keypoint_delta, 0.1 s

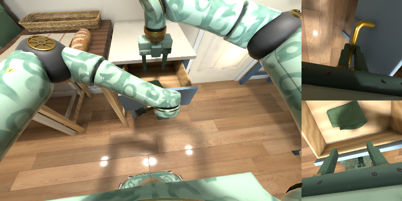R 14 294 359, 1 100 1, 100 -1 9, 66. L 39 444 255, -4 89 46, -10 -46 88, 12. Base. Head -6 57. Camera 1165, 0 84 54, 100 0 0

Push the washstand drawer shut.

R532490497496500499505500500 L493507543497496502493488524 B500500500
